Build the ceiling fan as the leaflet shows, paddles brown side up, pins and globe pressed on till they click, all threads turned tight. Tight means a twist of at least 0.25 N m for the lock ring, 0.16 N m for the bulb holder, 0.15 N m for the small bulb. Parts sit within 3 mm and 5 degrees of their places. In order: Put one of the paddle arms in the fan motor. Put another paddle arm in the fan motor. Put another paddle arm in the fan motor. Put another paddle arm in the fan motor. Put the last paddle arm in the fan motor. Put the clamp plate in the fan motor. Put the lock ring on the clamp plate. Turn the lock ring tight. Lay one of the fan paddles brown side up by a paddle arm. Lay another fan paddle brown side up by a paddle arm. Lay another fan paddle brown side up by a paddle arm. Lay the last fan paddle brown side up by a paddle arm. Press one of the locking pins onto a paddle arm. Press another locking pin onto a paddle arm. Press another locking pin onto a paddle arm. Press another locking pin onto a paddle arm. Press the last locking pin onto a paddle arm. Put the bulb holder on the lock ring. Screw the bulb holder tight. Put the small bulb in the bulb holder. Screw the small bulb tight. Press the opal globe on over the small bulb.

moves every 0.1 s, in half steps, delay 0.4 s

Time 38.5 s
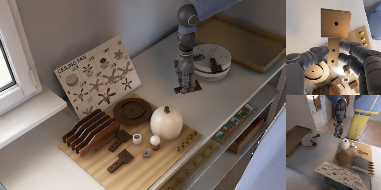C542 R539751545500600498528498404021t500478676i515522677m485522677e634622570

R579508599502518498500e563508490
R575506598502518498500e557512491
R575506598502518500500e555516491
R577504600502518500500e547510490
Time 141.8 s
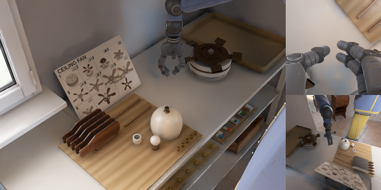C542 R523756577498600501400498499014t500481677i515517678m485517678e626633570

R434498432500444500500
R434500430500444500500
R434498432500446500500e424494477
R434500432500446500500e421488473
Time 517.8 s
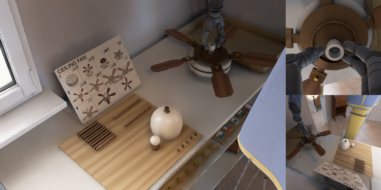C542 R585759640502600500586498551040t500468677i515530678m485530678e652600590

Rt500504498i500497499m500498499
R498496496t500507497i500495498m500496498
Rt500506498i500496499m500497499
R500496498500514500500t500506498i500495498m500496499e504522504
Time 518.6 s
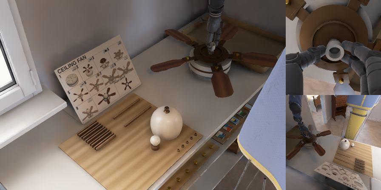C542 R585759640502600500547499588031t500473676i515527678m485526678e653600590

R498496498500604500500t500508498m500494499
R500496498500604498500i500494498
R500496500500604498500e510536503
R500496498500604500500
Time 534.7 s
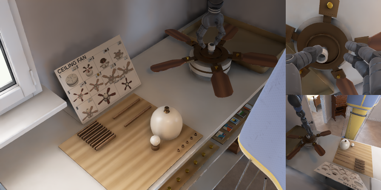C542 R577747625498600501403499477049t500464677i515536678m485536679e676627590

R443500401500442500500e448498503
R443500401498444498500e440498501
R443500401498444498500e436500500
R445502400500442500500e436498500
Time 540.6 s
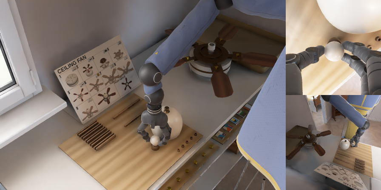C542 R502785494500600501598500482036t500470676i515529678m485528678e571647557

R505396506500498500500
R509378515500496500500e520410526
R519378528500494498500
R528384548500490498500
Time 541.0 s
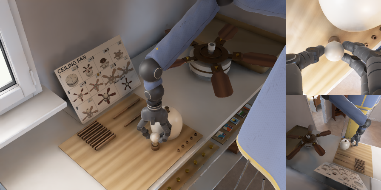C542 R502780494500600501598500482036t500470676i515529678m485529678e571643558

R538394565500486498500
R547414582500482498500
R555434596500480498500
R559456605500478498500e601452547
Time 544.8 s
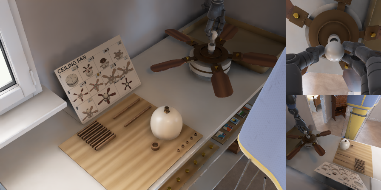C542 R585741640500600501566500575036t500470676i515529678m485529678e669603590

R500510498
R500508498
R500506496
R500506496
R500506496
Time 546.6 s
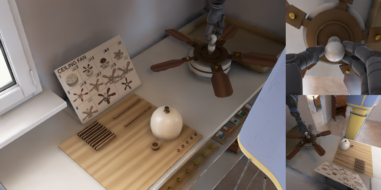C542 R585747640499600501566500576035t500471676i515528678m485528678e668607590

R498496496500602498500
R498496496502600498500
R500496496500600498500
R500496496500600500500e498528500
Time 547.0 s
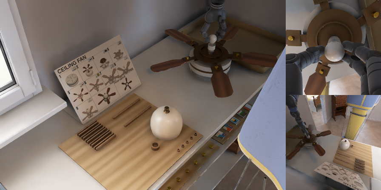C542 R584747640499600501597501526035t500471676i515528678m485528678e671613591

R500496496500600500500
R500496496500600498500
R500496496500602498500
R500496496500600500500
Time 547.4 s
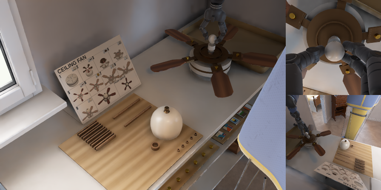C542 R585748640501600501587500451035t500471676i515528678m485528678e672619591

R500496496500600500500e496526500
R500496496500598500500
R500494496500596500500
R500494496498594500500
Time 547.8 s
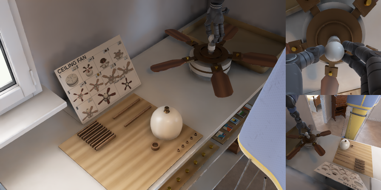C542 R585748641501600500529500404035t500470677i515528677m485528678e673625591

R499496494498596500500e498522498
R499494494500596500500
R499494494500598500500
R499494494500596500500t500508498i500496500m500495499
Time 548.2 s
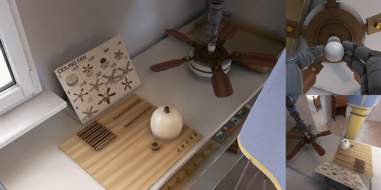C542 R585748641501600500457500410035t500470677i515528677m485528678e675630590

R499494494498594500500e498520498
R499494494498596500500
R499496494500596500500
R499496494500596500500
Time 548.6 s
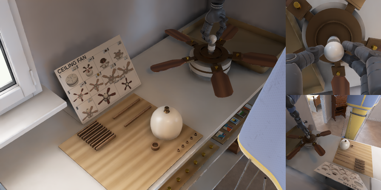C542 R586748640500600499407500463035t500470677i515527677m485527678e676635590

R499494494500596500500e500518498
R497496494500596500500
R497494494500596500500
R497494494500596500500
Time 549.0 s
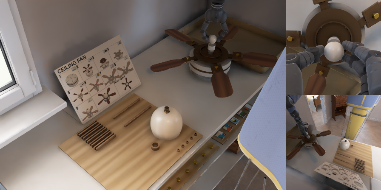C542 R586748640500600499406500534035t500470677i515528678m485528678e678639589

R498496496500594500500t500506498i500496498e494516499
R498494496500582500500t500503499i500498499m500497499e496496500
R498494496500564500500t500499500i500501500m500501500e492478505
R498494496500540500500t500498500i500502500m500502500e492476505
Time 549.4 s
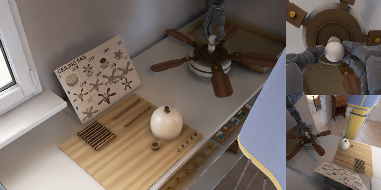C542 R585748640499600499453500588035t500471677i515528678m485528678e679643588

Rt500497500i500503500m500503500
R500496496t500496500i500504500m500504500
R502498496500500500500t500496500i500504500
Ri500502500
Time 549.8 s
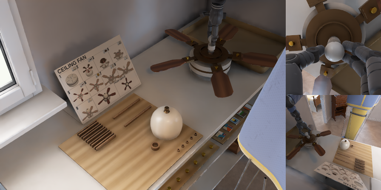C542 R585748639499600500512500599036t500470677i515529678m485529678e679642588

Rt500499500
hold
R498496496500490500500
R500496496500464500500e492486503
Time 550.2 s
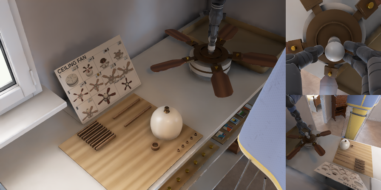C542 R585748639499600500519500598045t500466677i515533678m485533679e679640589

R502494496500436500500
R502492498502416500500
R500496498500406500500e488482503
R500496498500402500500
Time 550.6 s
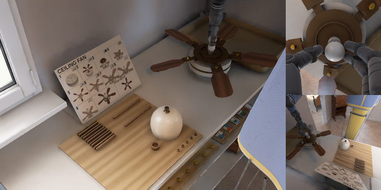C542 R585748639498600500513500599046t500465677i515534678m485534679e679640589

R500494498500404500500
R500496498500404500500e484482503
R500496500502404500500
R502496498502402500500
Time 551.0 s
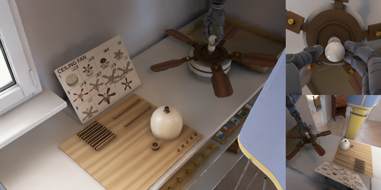C542 R585748639499600499450500587046t500465677i515534678m485534679e678636589

R500496498500402500500e482482504
R500496500500404500500
R500496498500404500500
R498496498500404500500e482482502
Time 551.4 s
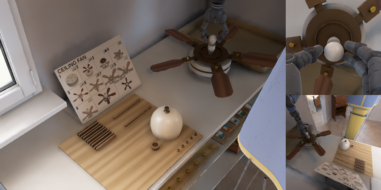C542 R585748640500600499405500531046t500465677i515534678m485534679e676631590

R498496498500402500500
R498494498500402500500e480476504
R498494498500402500500
R500496496502402500500
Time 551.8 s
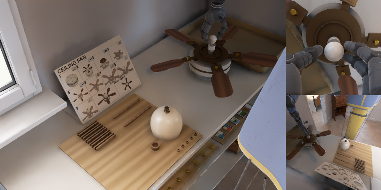C542 R586748640500600498409500459046t500465677i515534678m485534679e675626590

R498496496502400502500e484478501
R498498496500398500500
R496496496500398500500
R497500494500400500500e480476500
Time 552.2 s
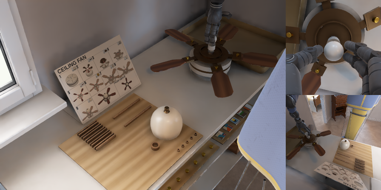C542 R585748640501600499462500408046t500465677i515534678m485534679e671620591

R500494496500400500500
R500494496500400500500
R500494496500398502500
R499496494500398502500
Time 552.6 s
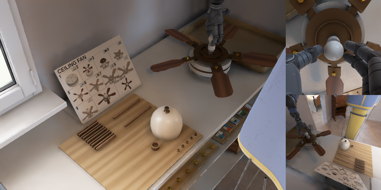C542 R585748640502600500537499407046t500465677i515534678m485534679e669614591

R500496496502400500500e478472498
R498498496502398500500
R497496494500398500500
R501498494500398500500e476472496
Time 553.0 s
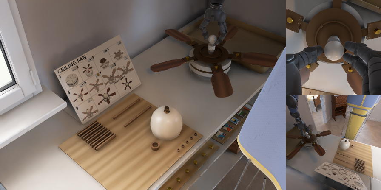C542 R585748640501600501591500459046t500465677i515534678m485534679e666607590

R502496496500400502500
R502496496500402500500t500505500i500495500m500495500
R500496496500420500500m500494500e488502501
R500498496500444500500t500506500i500494500m500494500e508526505
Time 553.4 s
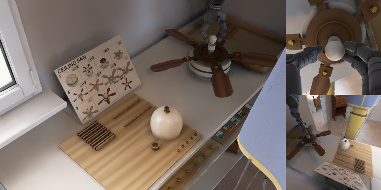C542 R584748640500600501594499535046t500465677i515534678m485534679e662600590

R502498498500470500500t500506500i500499500m500499500
Rt500502499i500498499m500497499
Rt500504498i500496498m500495498
Rt500507498i500493498m500493498
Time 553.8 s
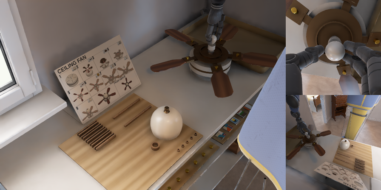C542 R585748639499600501557500582041t500468677i515532679m485531679e659594589

Rt500508498m500493498
hold
R500494496500516500500i500494499e508524503
R498494496500546500500
R498494498500572500500
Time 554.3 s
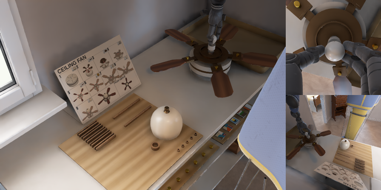C542 R585748640499600501546500589035t500471676i515529678m485528678e660596589

R498496498500588500500
R498496498500596500500
R498496498500600500500
R500494498500600500500
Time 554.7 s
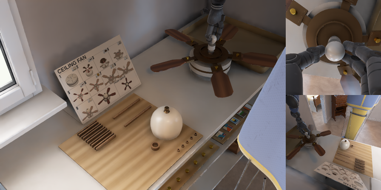C542 R585748640499600501565500576035t500471676i515529678m485528678e663599589

R500494498500600498500
R500496498500598498500e498530502
R500494498502598500500
R502494496500600500500
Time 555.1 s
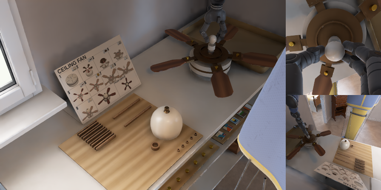C542 R585748640500600501599500513035t500471677i515529678m485528678e667607590

R502496496500600500500
R502496498500602498500
R502494496500600498500e494526503
R502496496500600500500
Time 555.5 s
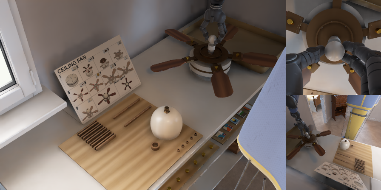C542 R585748640500600501581500441035t500471677i515529678m485528678e670613591

R502494496500600500500
R502494496498600500500
R502494496498600500500
R501494494500598500500e500524500
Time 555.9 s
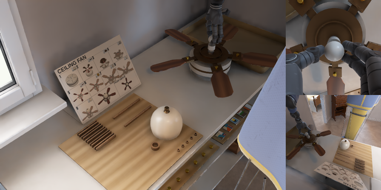C542 R585748641501600501518500402035t500470677i515528678m485527678e672620591

R501494494500596498500
R499494492500596500500
R499494492500596500500
R499494492498594500500e500522498
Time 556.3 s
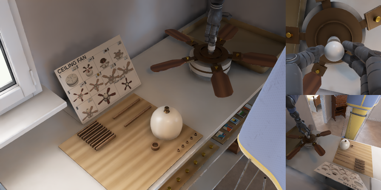C542 R585749641501600499453500412035t500470677i515528678m485527678e674626590

R499494492498596500500e500520498
R499494492500596500500e502522498
R497494492500596500500e500524498
R497494492500596500500e498526498
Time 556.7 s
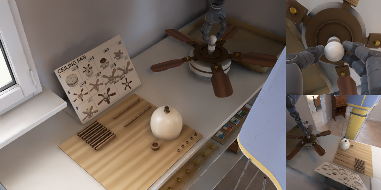C542 R586749640500600499406500466035t500470677i515528678m485527678e676631590

R497494492500596500500e498524498
R495494494500594500500e496520498
R495494494500594500500
R495494494500596500500
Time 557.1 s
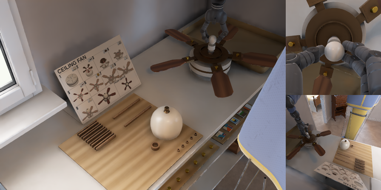C542 R586749640500600499407500537035t500471677i515528678m485528678e677635589

R495494494500588500500t500505498i500497499m500496499e496512498
R495494494500570500500t500501500i500499500m500499500e492488503
R498494496500548500500t500499500i500501500m500501500e490474505
R498494496500522500500t500497500i500503500m500502500
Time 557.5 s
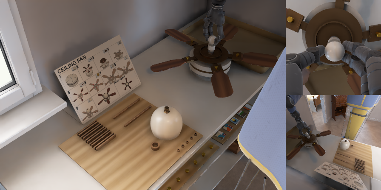C542 R586749640499600499464500593035t500471677i515529678m485528678e679640589

R498494496500506500500t500496500i500504500m500503500
Rt500496500i500504500m500504500
hold
Ri500501500
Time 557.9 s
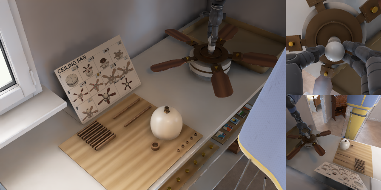C542 R585749639499600500509500600038t500470677i515530679m485530678e678638589

Rt500499500
R502496496
Rm500499500
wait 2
R500496498500470500500e490484503
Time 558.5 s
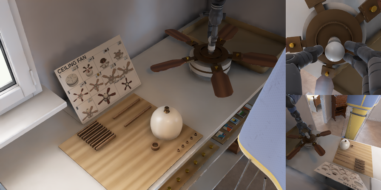C542 R585749639499600500510500599046t500466677i515534679m485534679e678637589

R502496498500438500500
R500494498502418502500
R502496496500408500500e488484503
R502494498500404500500
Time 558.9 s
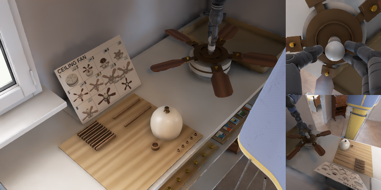C542 R585749639499600500508500600046t500465677i515534679m485533679e678637589

R500496498500406500500
R502496498502404500500e486478503
R500496500500404500500
R500496498500404500500
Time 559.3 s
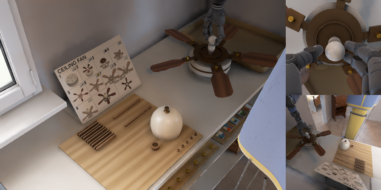C542 R586748639499600499446500584046t500465677i515534679m485533679e678632590

R500496498500404500500e482484504
R500496498500404500500
R498494500500402500500e478478504
R498492498500402500500
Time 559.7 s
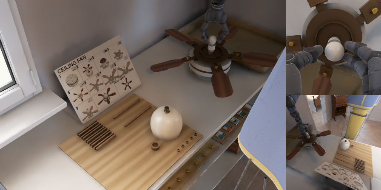C542 R586748640500600498404500527046t500465677i515534679m485533679e675627590

R498496496500400500500e480478504
R500498496500400500500
R498498498502400502500e482472502
R498498498502398502500
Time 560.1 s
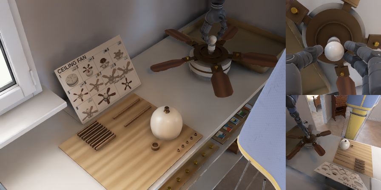C542 R586748640501600498410500456046t500465677i515534679m485533679e673622591

R498494498500400500500
R499498494500400500500
R498494496500400500500e480472498
R498496496500400500500
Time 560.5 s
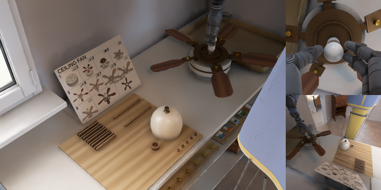C542 R586749640501600499457500410046t500465677i515534679m485533679e670616591

R498496496502400500500
R498494496502398502500e478468498
R499498494500396500500
R500494496500396500500
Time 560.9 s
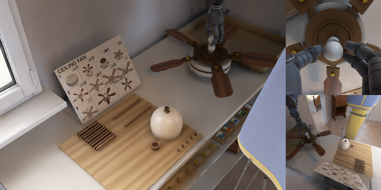C542 R585749640501600500541499409046t500465677i515534679m485533679e666609591

R499498494500396500500
R500496496500396500500
R499496494500394500500e467470495
R502496496500398502500
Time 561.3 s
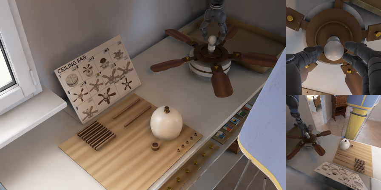C542 R585748640501600501593500464046t500465677i515534679m485533679e662601590

R502496496500404502500e484490497
R502498496500412500500t500506500i500494500m500494500e498512502
R502498496500428500500e508524505
R502498496500448500500t500506500i500494500m500494500e513530507
